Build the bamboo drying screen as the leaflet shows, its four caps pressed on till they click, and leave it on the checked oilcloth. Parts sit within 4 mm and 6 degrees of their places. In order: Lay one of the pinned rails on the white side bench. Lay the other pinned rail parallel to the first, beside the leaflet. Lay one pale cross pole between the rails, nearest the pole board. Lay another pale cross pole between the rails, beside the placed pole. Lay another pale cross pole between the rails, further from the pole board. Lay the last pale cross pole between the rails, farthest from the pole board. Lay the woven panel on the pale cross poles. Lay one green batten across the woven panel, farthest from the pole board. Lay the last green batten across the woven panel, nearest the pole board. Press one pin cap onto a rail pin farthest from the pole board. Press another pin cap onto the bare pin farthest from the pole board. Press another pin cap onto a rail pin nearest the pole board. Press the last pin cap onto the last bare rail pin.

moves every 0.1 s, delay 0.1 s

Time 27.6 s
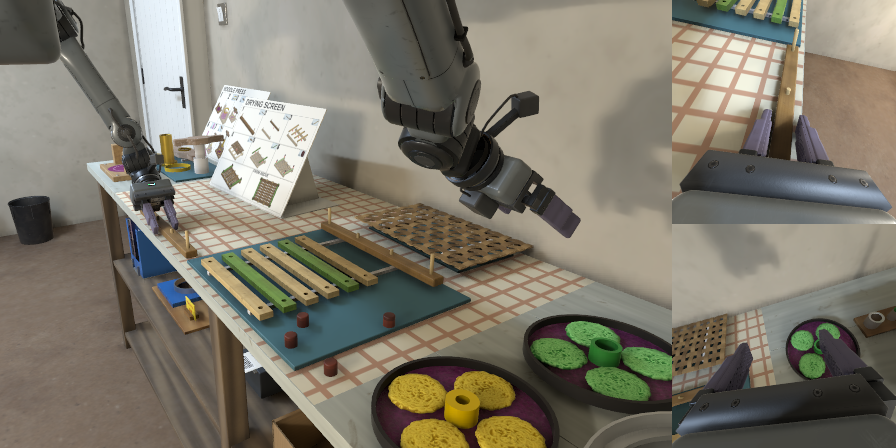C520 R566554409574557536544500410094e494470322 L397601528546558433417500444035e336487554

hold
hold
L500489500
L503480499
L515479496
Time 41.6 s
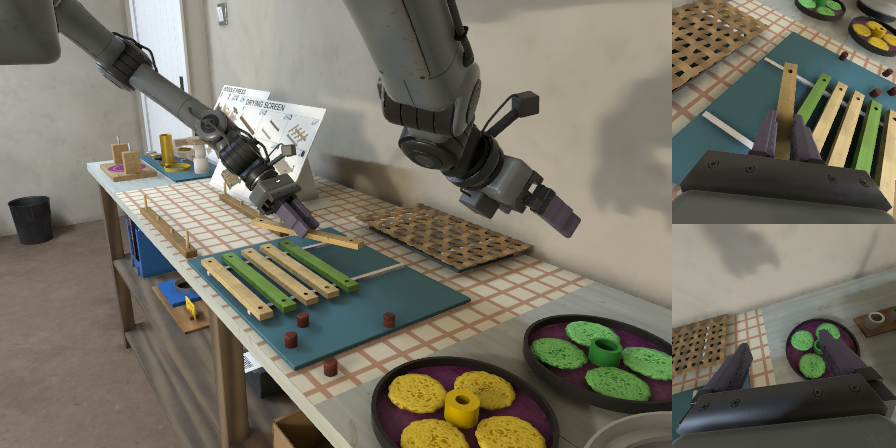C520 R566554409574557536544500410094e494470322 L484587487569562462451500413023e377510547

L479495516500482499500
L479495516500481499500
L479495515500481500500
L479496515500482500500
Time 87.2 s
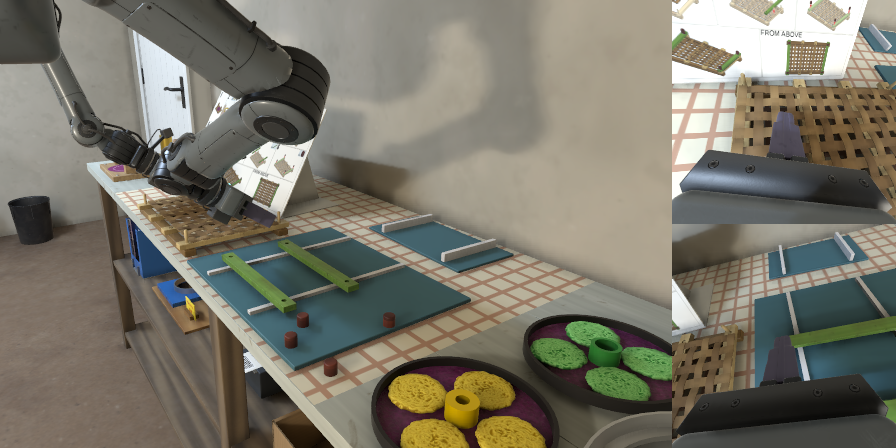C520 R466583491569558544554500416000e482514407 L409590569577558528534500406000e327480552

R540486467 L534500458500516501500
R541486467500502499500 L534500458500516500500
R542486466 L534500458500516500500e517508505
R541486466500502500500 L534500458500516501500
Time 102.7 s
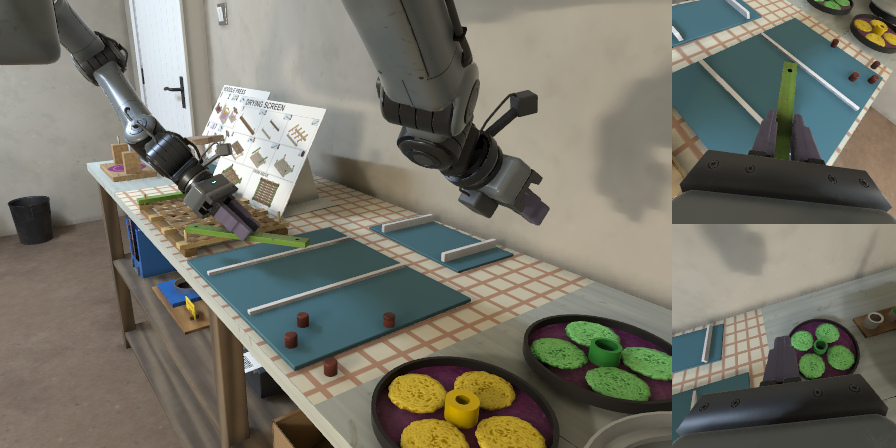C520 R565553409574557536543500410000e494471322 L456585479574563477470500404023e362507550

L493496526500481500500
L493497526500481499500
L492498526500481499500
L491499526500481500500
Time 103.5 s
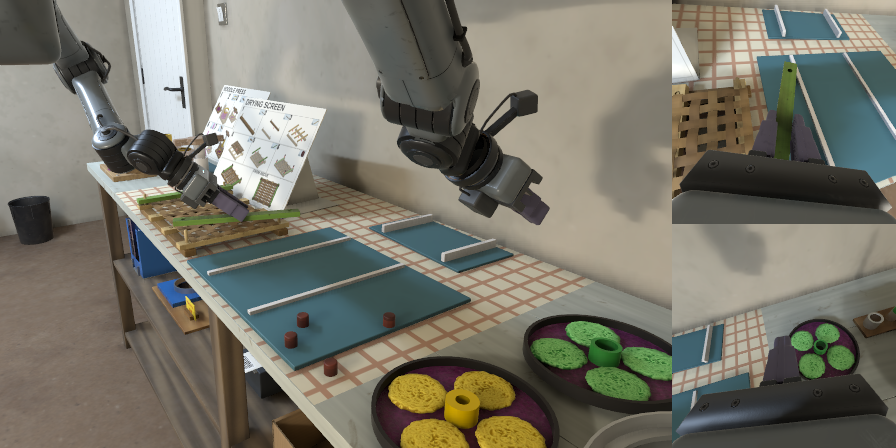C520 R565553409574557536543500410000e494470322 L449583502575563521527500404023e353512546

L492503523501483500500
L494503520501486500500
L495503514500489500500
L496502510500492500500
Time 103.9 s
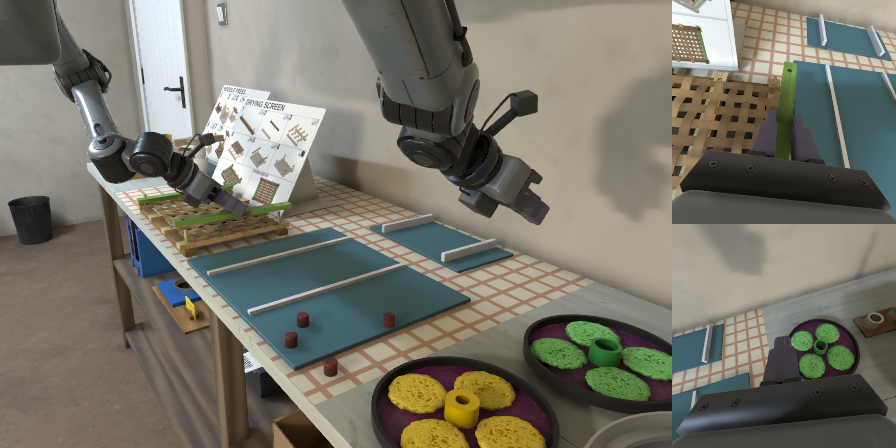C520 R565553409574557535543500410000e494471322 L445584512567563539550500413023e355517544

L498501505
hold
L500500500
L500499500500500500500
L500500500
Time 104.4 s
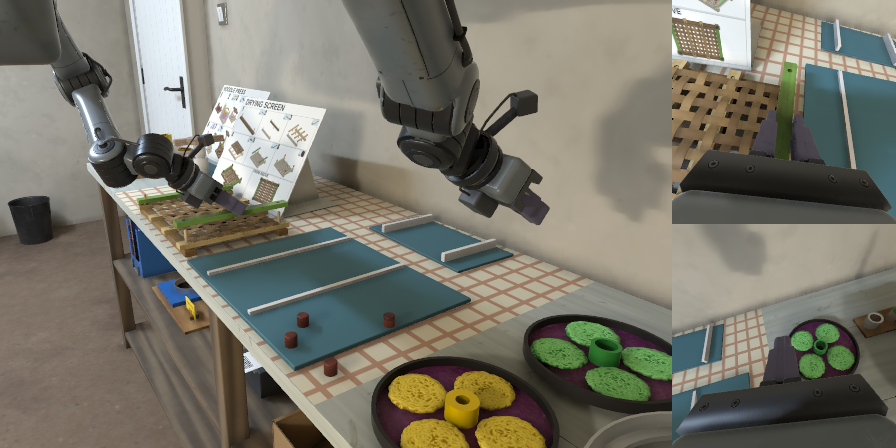C520 R565553409574557535543500410000e494471322 L444585515564563543556500417023e355518542

L501504500
L501508500
L500509501
L500509500
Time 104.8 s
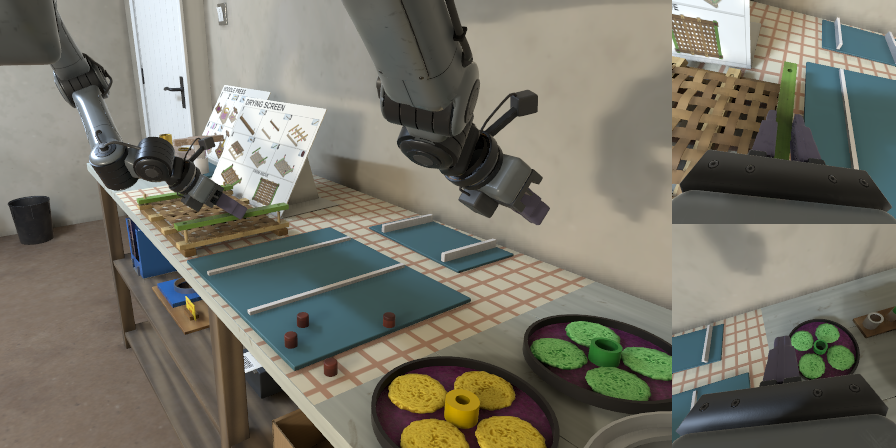C520 R565553409574557535543500410000e494471322 L444587515564563544556500417023e355519542

L500508500
L500507500
hold
L500501500
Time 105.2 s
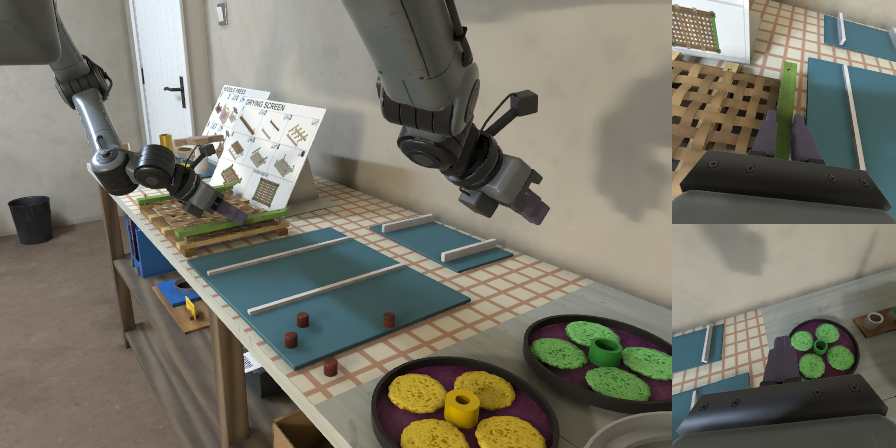C520 R565553409574557535543500410000e494471322 L444590515564563543556500417023e355520541

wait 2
L500503500
L500507500
L500507500
L500505500500500500513
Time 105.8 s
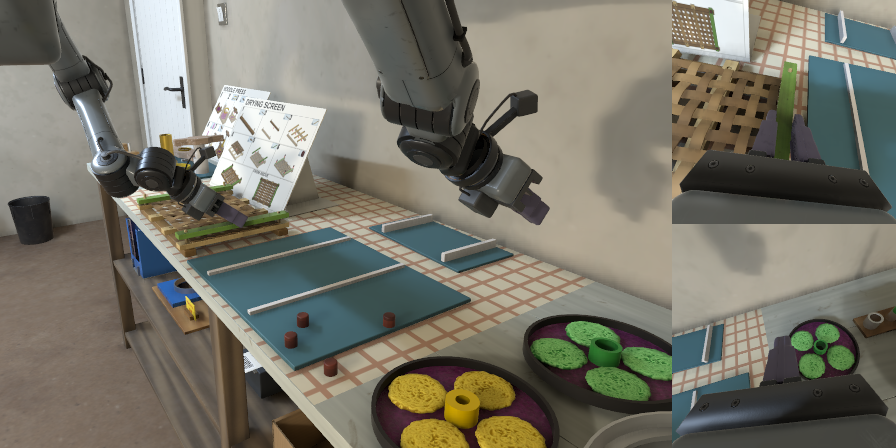C520 R565553409574557536543500410000e494471322 L444592515564563544556500417023e355520541

hold
hold
L500500500
hold
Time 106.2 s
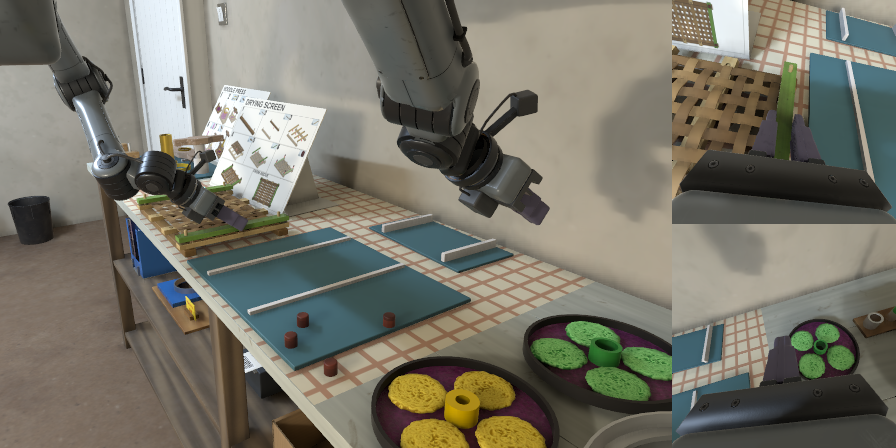C520 R565553409574557535543500410000e494471322 L444593515564563544556500417025e356521540

hold
hold
hold
L500490499
L502481496500501500500
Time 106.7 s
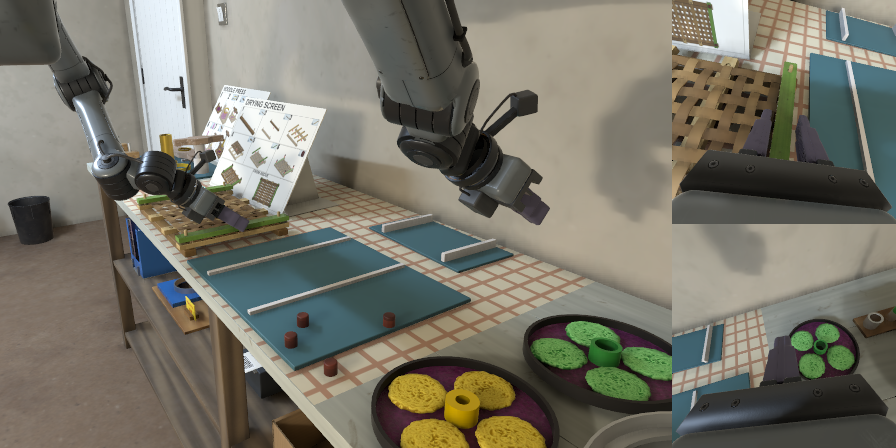C520 R565553409574557535543500410000e494471322 L444593515564563544556500417036e356521540

L508484483500504499500
L515492469500508499500e515509493
L520498457500511499500e521513489
L522500453501513499504e521514486
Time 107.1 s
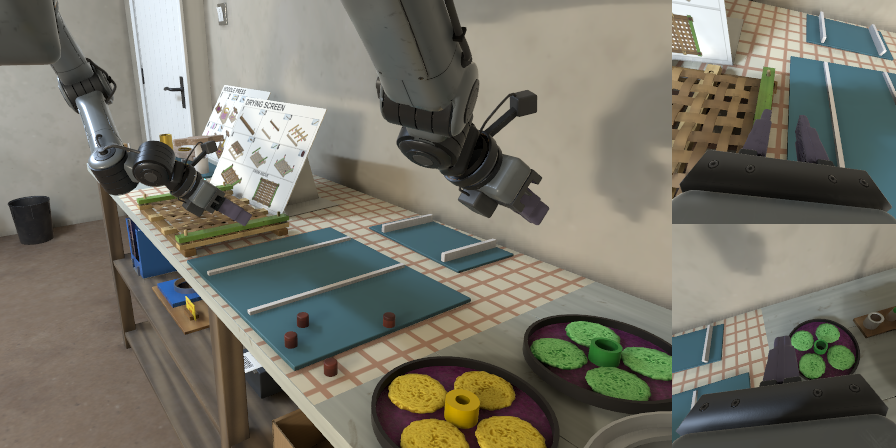C520 R565553409574557535543500410000e494471322 L449587505568562538549499413036e358522540

L522501452501513499500e521514485
L522501451500513499500
L522501451500513499500
L522501451500513499500
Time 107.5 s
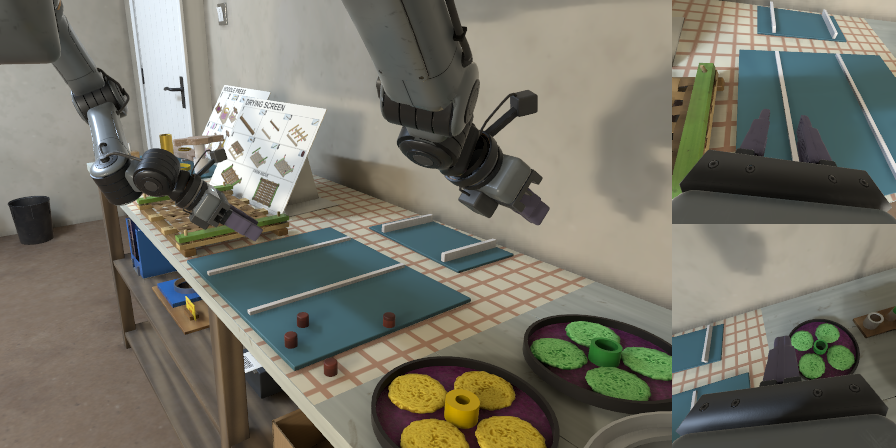C520 R565553409574557535543500410000e494470322 L459587484575561524531500405040e368528533

L522501452500513499500
L521501452499513499500
L521502452499513499500e523506486
L521502451500514499500
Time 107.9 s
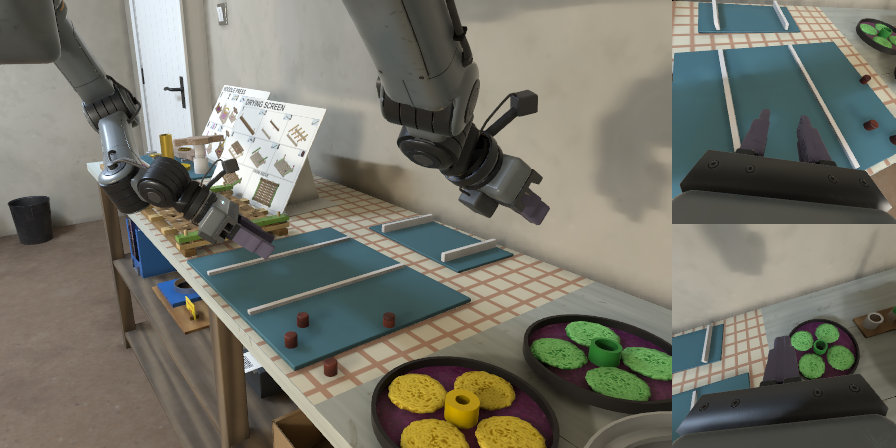C520 R565553409574557535543500410000e494470322 L468588463580560509512499401040e377533525

L521501451500514499500
L520502451500513499500
L520502452500513499500
L520501453500513499500
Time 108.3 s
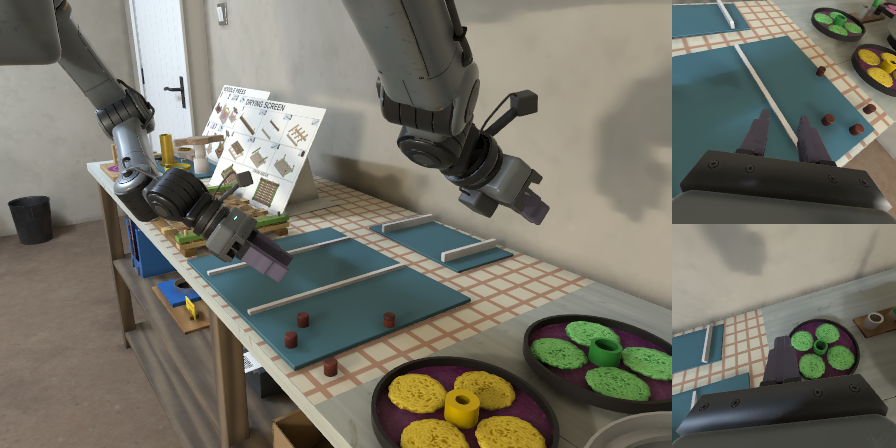C520 R565553409574557535543500410000e494471322 L477589441581558493492500400040e387535518

L517501459500511499500
L514501466500509499500
L510501474499507500500
L507500482499506500500
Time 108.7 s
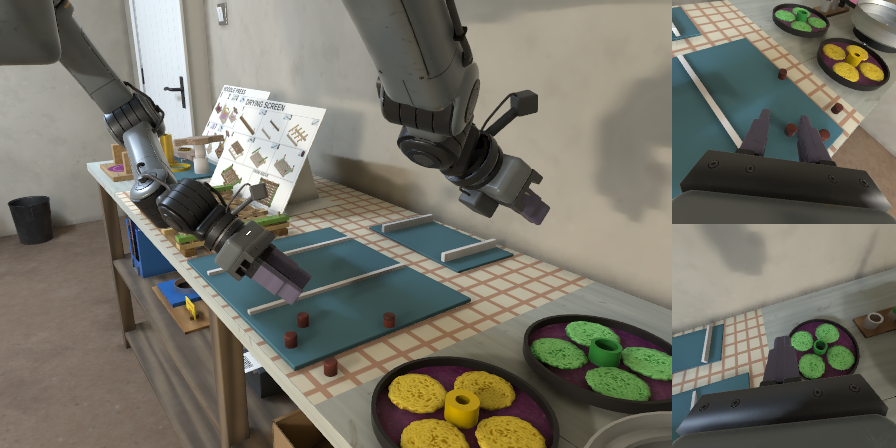C520 R565553409574557535543500410000e494471322 L485590424580557481476500403040e395536509

L504500491
hold
hold
hold
L500509500
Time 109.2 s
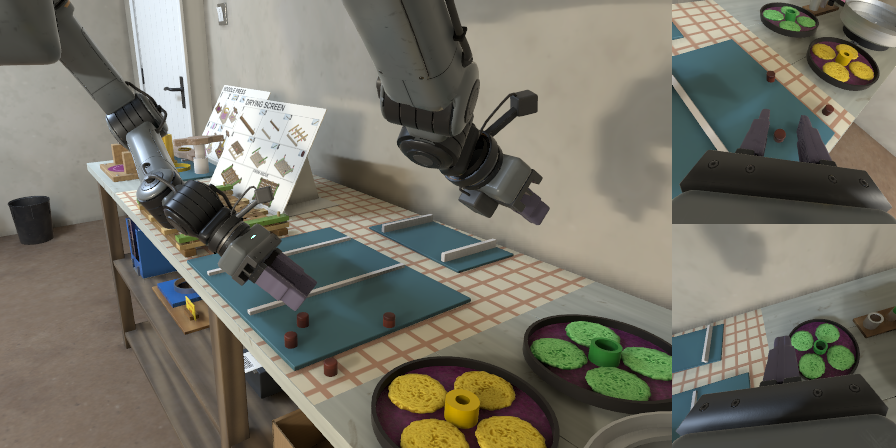C520 R565553409574557536543500410000e494471322 L486590421579557477473500404040e397537507

L500517500
L499518500501500500500
L499516500
L500510500
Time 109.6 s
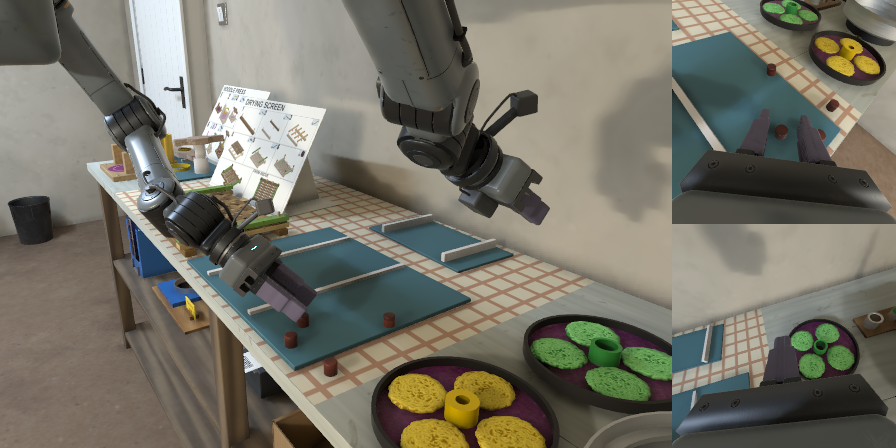C520 R565553409574557535543500410000e494471322 L486595421579557478473500404040e397537505

L500503500
hold
L500500501500500500460
L500500500
hold
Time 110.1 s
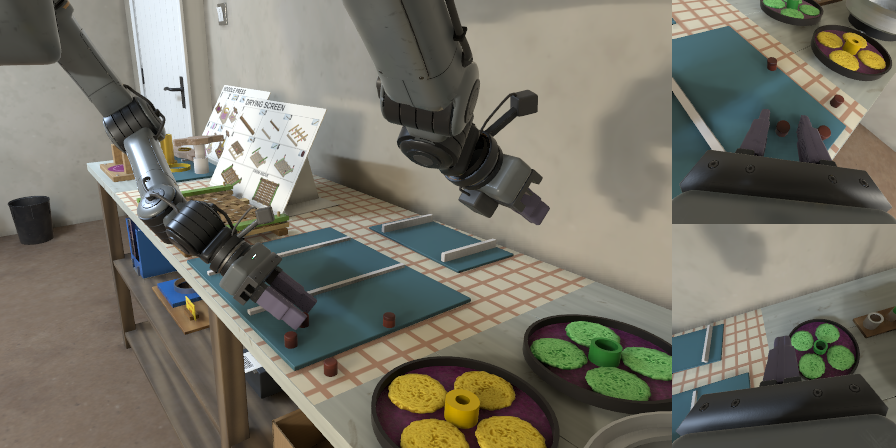C520 R565553409574557536543500410000e494471322 L486598421579557478473500404040e397538504

hold
hold
hold
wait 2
L499490501
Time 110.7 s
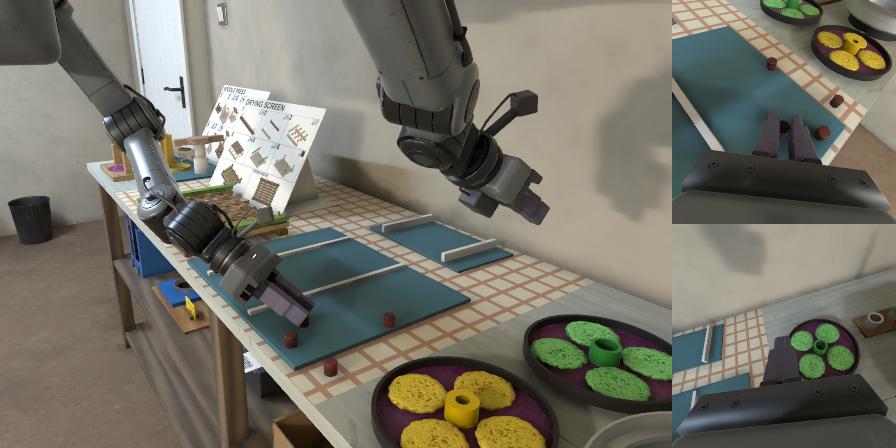C520 R565553409574557536543500410000e494471322 L486598421579557478473501404018e397538504

L496480504
L487481516500498500500
L477488528500495500500
L470491536500494500500
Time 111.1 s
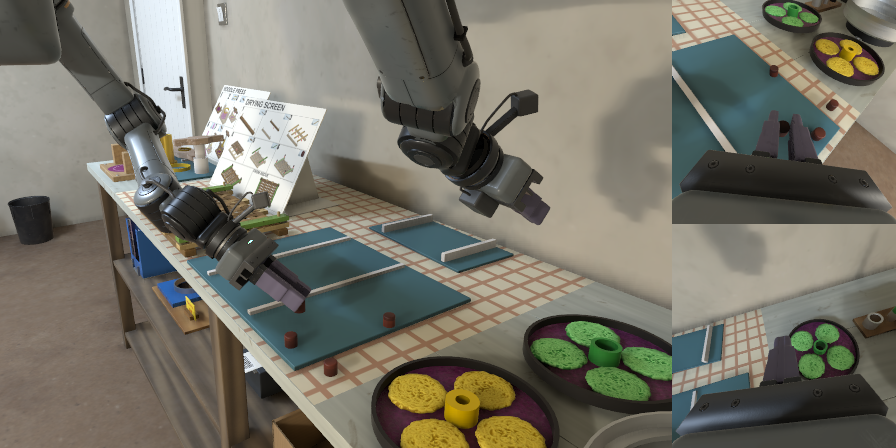C520 R566553409574557536543500410000e494471322 L484591423579557479474500404018e395537509

L467492539500494500500
L467492540500493500500
L466492540500493500500
L466493540500493499500
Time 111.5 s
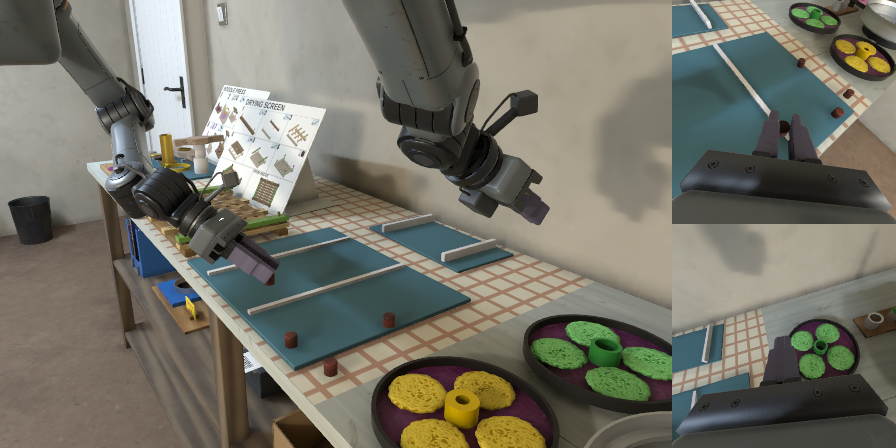C520 R565553409574557536543500410000e494471322 L470587440581557486483500401018e385534521

L466493541500493499500
L466494540500494500500
L466494540500494500500
L466494540500493500500
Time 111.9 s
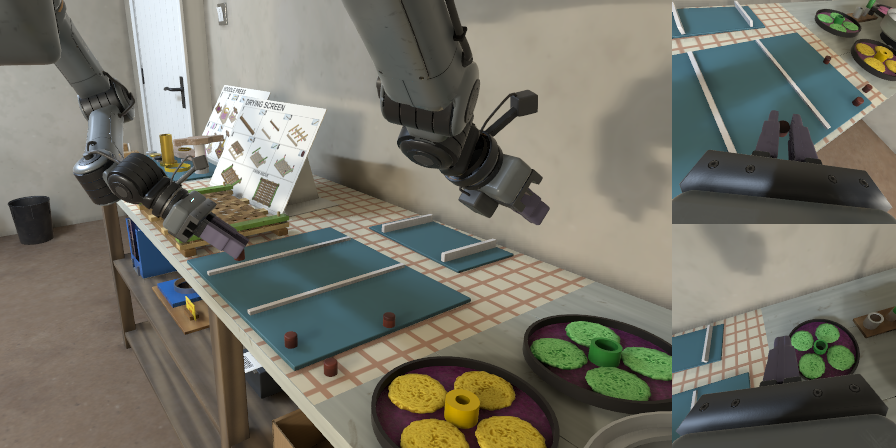C520 R565553409574557536543500410000e494471322 L454584458582557494492500400018e370529532

L466494540501493500500e468481518
L466495540501493500500e468478518
L466495541500493499500e467475517
L465496540500494500500e467473516
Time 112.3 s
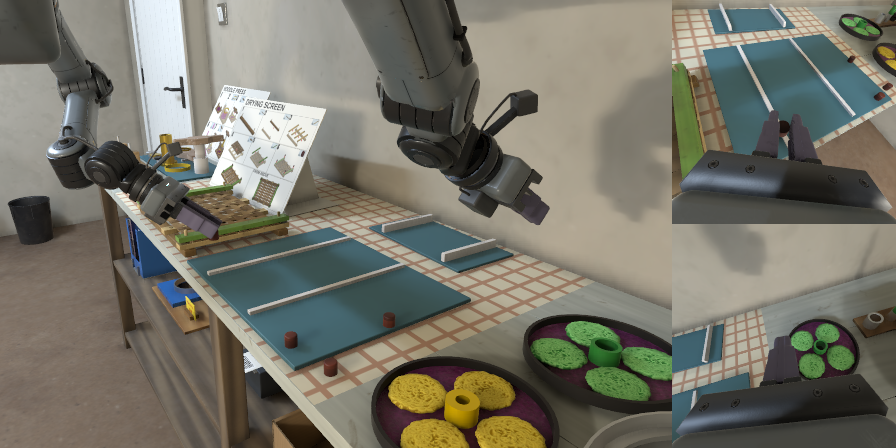C520 R565553409574557536543500410000e494470322 L439581475582557502502500400018e355520541

L465496540500494500500e468470515
L466496540500493500500
L466496540500493500500
L465497540500494500500
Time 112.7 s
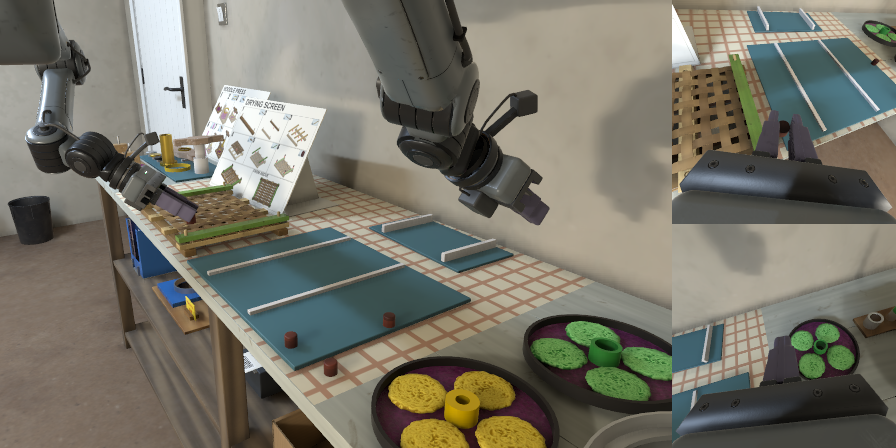C520 R565553409574557536543500410000e494470322 L424580493581557510512500401018e341507547

L465498541500494500500
L465499541500494500500
L465500540500493500500
L465500540500493500500
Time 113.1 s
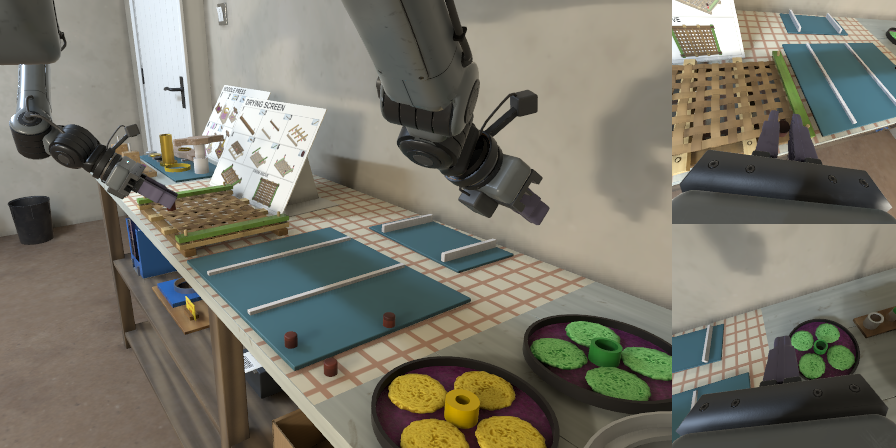C520 R565553409574557536543500410000e494470322 L408578511580557518522500402018e328491550

L466501540500494500500
L465503540501494500500
L465503540501493500500
L465504540500493500500
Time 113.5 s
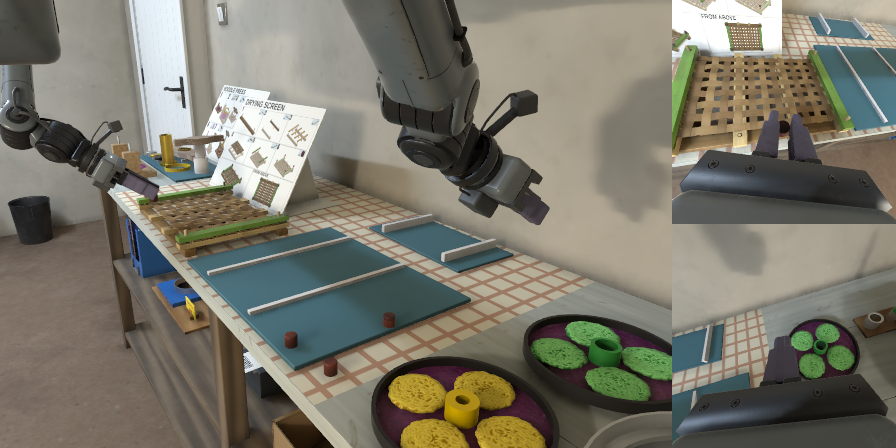C520 R565553409574557536543500410000e494470322 L393579529578557525531500405018e321479549

L465505540500493500500
L465506540500493500500
L467506539500494500500
L470505535500495500500
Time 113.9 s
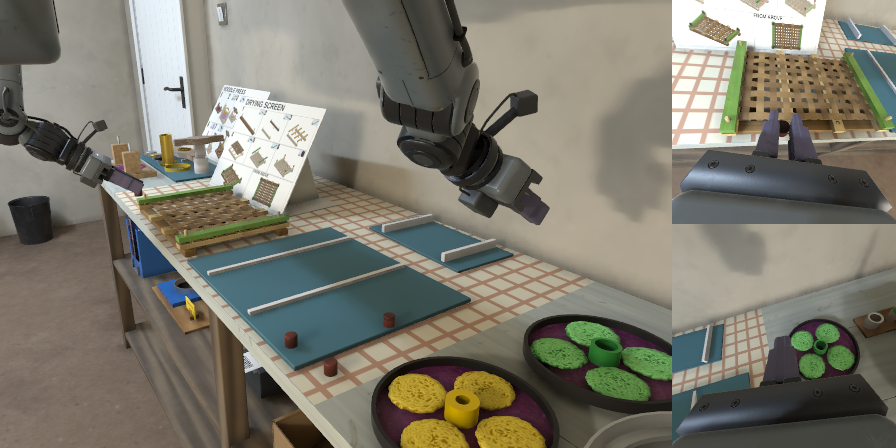C520 R565553409574557536543500410000e494470322 L377581546575557533541500409018e318473548

L474504530500495500500
L480503522500496501500
L487503515500497501500
L494501508
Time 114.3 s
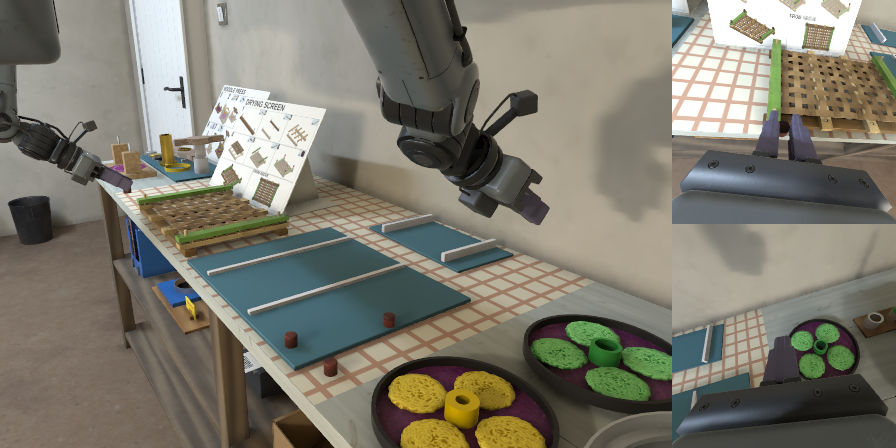C520 R565553409574557536543500410000e494470322 L366583559573557538547500412018e317471548

hold
hold
hold
L507502503
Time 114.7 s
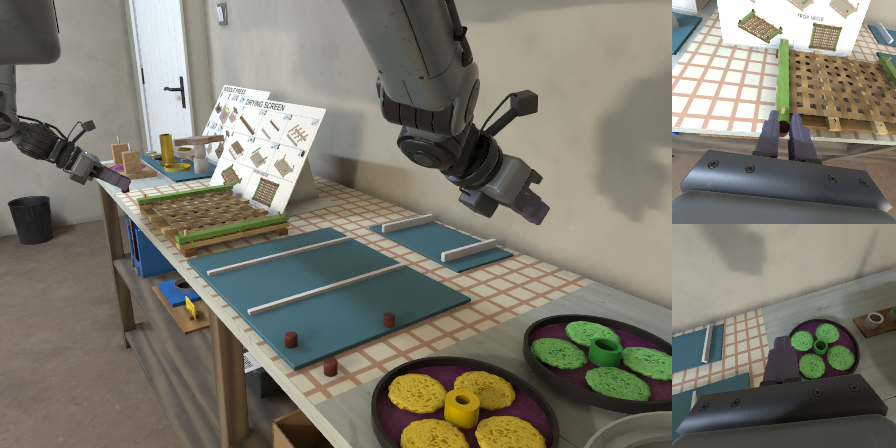C520 R565553409574557535543500410000e494470322 L364583561572558539548500412018e317471548

L514503507
L518503509
L517503509501500500500
L515503508
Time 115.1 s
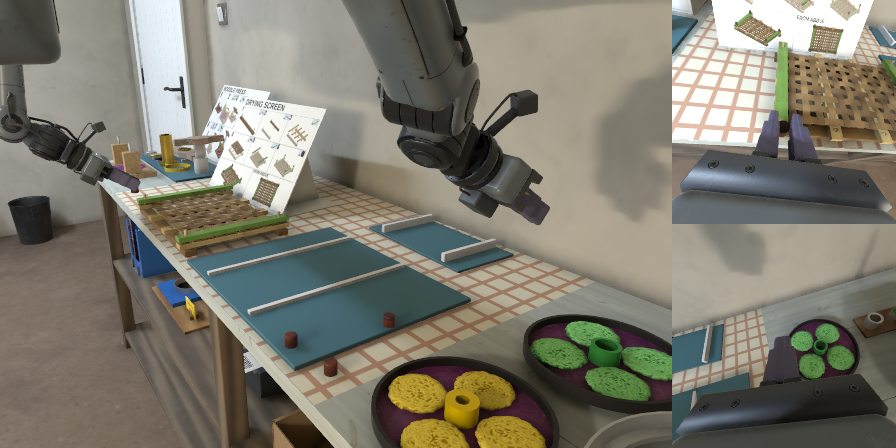C520 R566553409574557535543500410000e494470322 L370584564572557539548500412018e317472548

L512502506
L506501504
hold
L500502500
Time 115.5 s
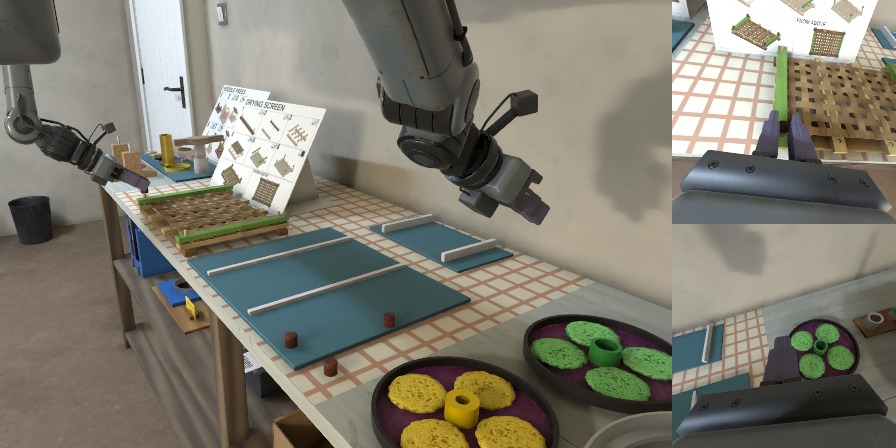C520 R565553409574557536543500410000e494470322 L374585567572557540548501412018e318473549

L500504499
L500505499
L500505500
L500504500
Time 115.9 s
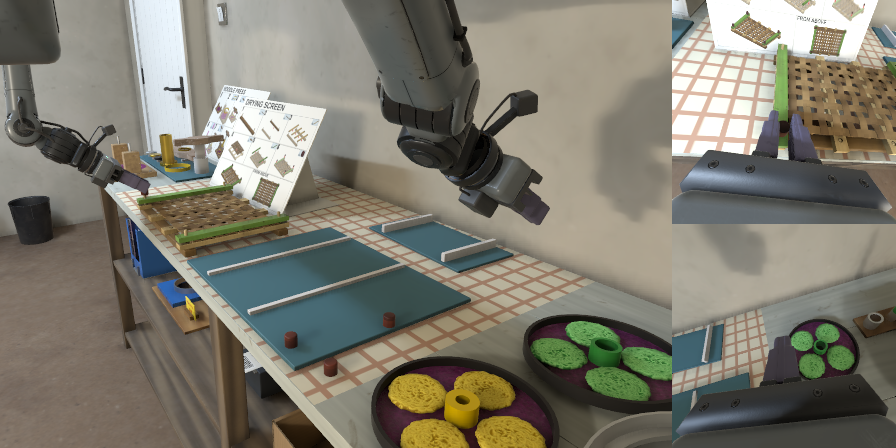C520 R565553409574557536543500410000e494470322 L374587567572557540548501412018e319474549

hold
hold
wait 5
L501504500
L501507500
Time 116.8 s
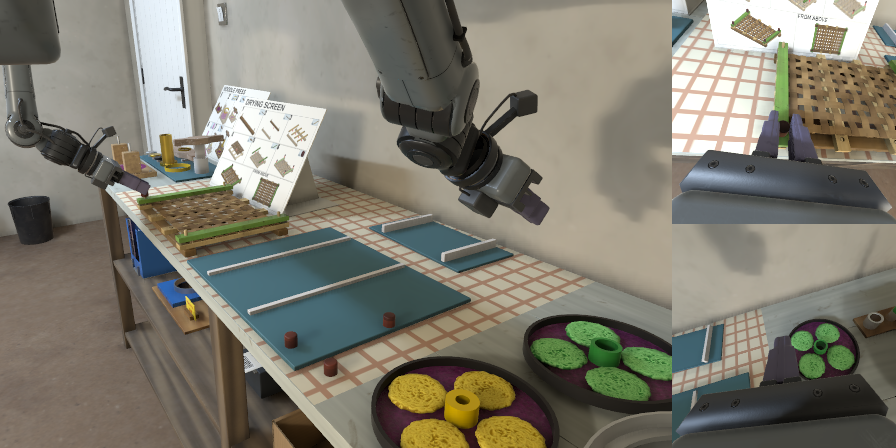C520 R565553409574557536543500410000e494470322 L374587567572557540548501412018e319475549

L501509499
L500509499
L501509499
L501507499
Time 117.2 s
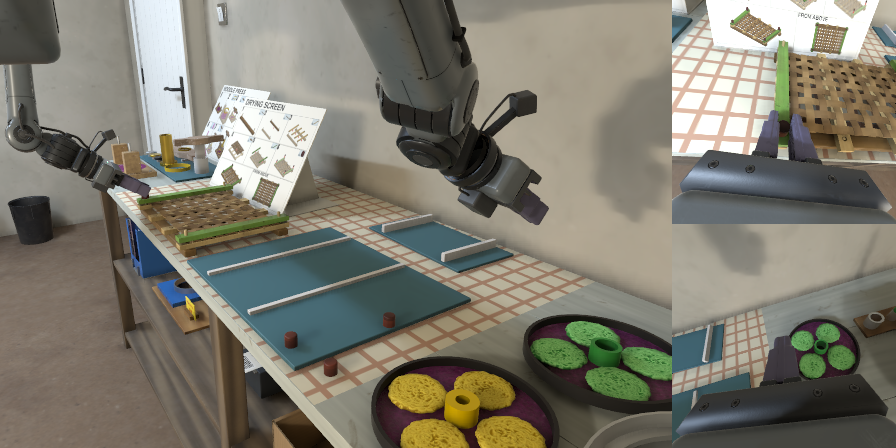C520 R565553409574557536543500410000e494470322 L374589567573556540548500412018e320478549

L500503499
L500499499
L501496499
L501494500
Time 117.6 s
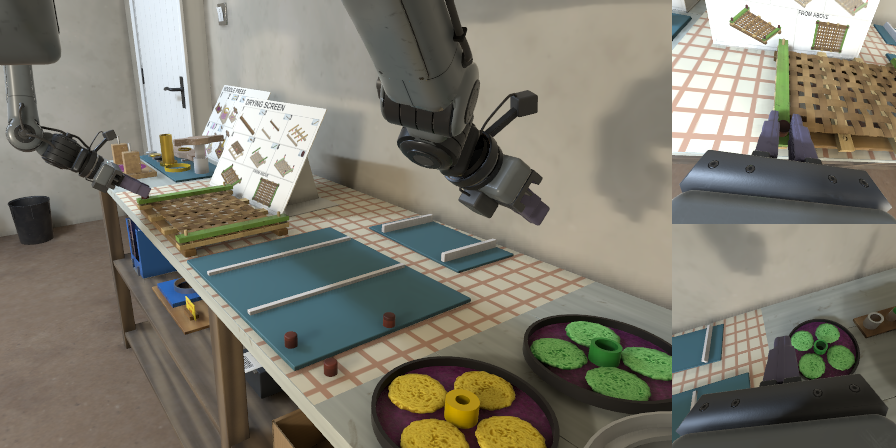C520 R565553409574557535543500410000e494471322 L374589567572557540548500412018e320477549

L500495500
hold
hold
hold
L499501501
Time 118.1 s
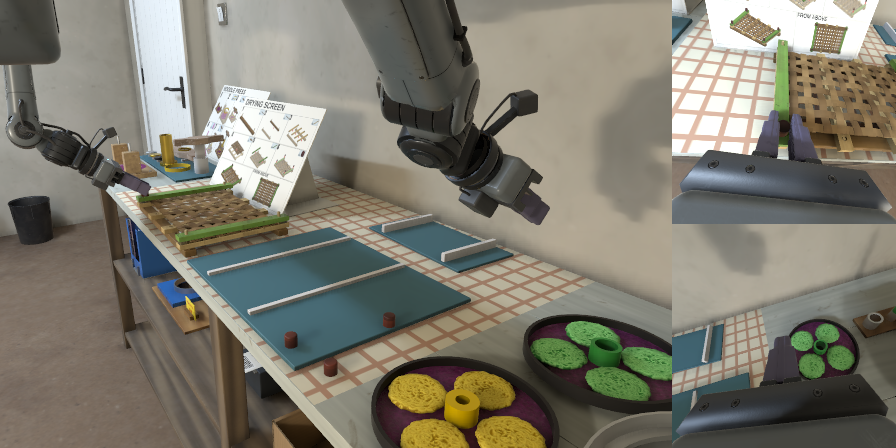C520 R565553409574557535543500410000e494470322 L375588567572557540548501412018e319475549

L499503502
L499505502
L499504502500500499516
L499502501
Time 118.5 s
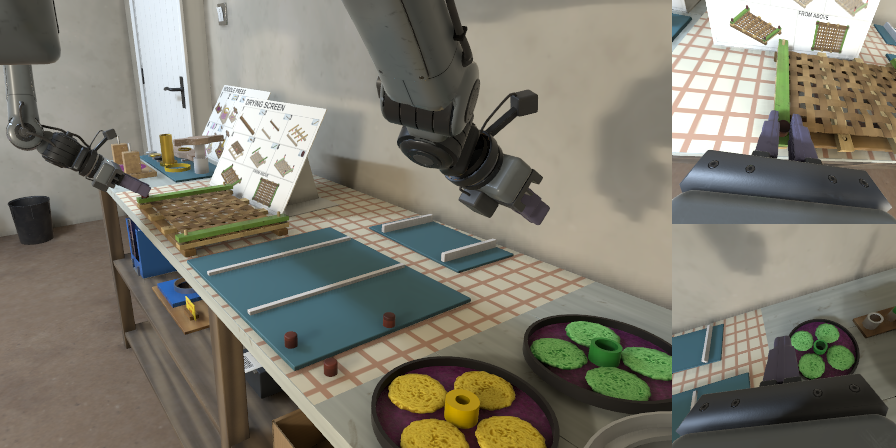C520 R565553409574557535543500410000e494470322 L374589567572557539548500412018e320477549

hold
hold
hold
hold
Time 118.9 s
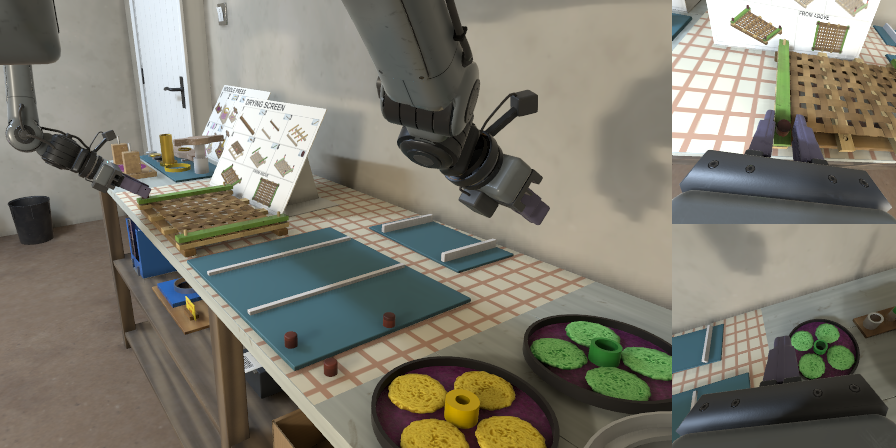C520 R565553409574557536543500410000e494470322 L374590567573556540548500412034e320478549

hold
L500500500
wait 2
L501490499
L504480495
L512483482500503501500
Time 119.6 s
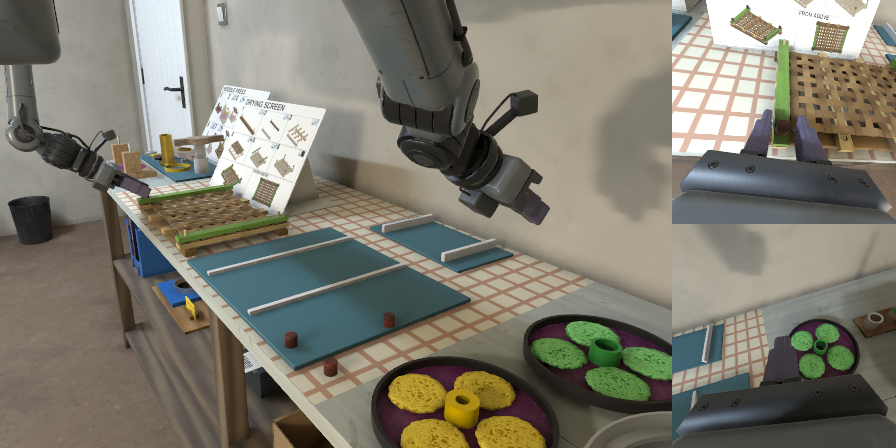C520 R566553409574557535543500410000e494470322 L374588567572556540548500412034e319476549

L522491468500505500500
L529496458500507500500
L531497455500507500500
L531497455500507500500
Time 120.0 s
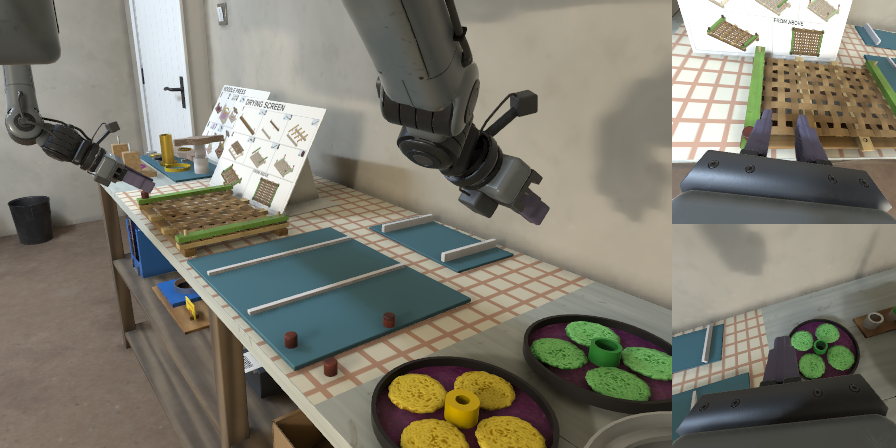C520 R566553409574557535543500410000e494470322 L383583555574557535542501409034e318473549

L531498455499508500500
L532498454499508500500
L532498454500507500506e513523502
L531499454500507500500e516526502
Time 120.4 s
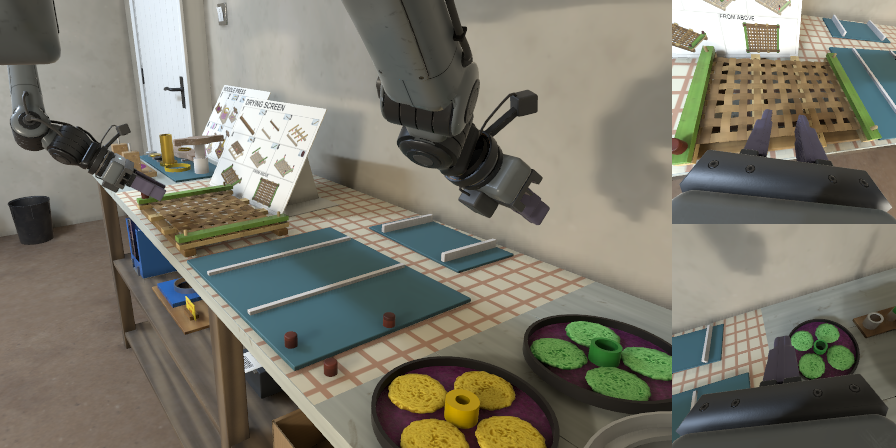C520 R565553409574557535543500410000e494470322 L397582535578557526532500405034e321479549

L532499455500508499500e517527501
L530501454500508500500
L531501454500507500500
L531501453499507500500
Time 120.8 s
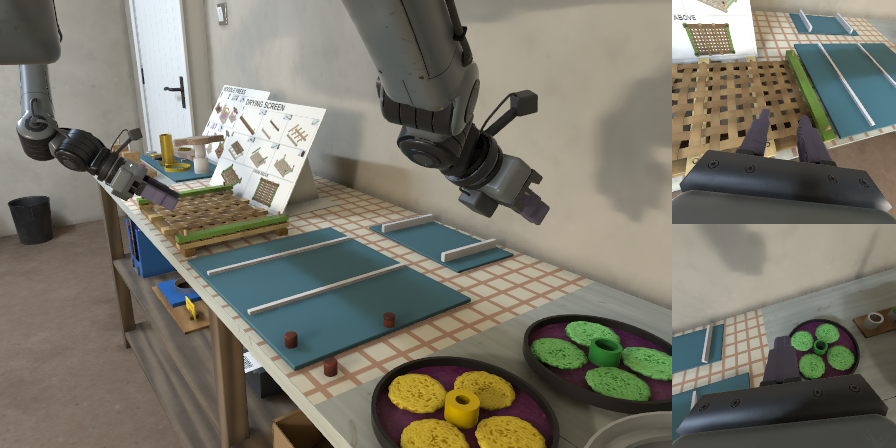C520 R565553409574557535543500410000e494470322 L410582515580557518521501402040e328491550

L531502454499507500500
L531502455500508500500e527533492
L531502454500508500500e530533490
L531503454500507500500e530533487
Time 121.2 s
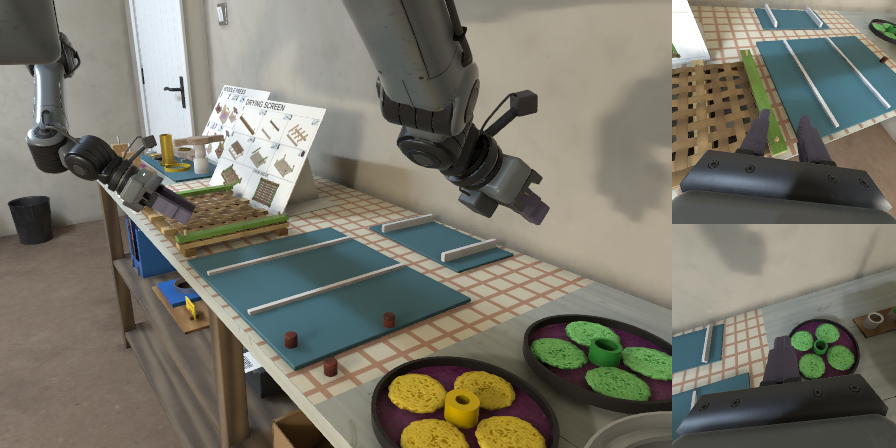C520 R565553409574557535543500410000e494470322 L424582494582557508510500401040e339506547

L530503454500507500500e530531484
L530503454500507500500e530529483
L531503455500507500500e531527482
L531503455500508500500e532524481
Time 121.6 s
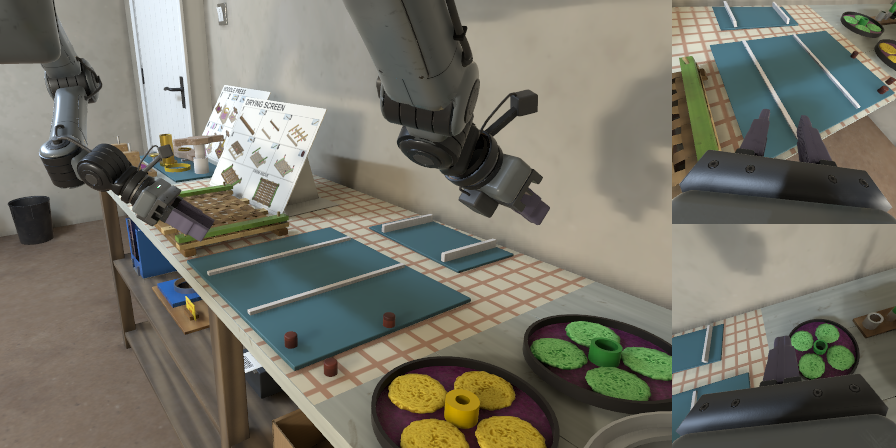C520 R565553409574557535543500410000e494470322 L437584474582557500499500400040e352520540

L530503455500507500500e532521480
L530503455499507501500
L530504454499507501500
L530504454500507500500
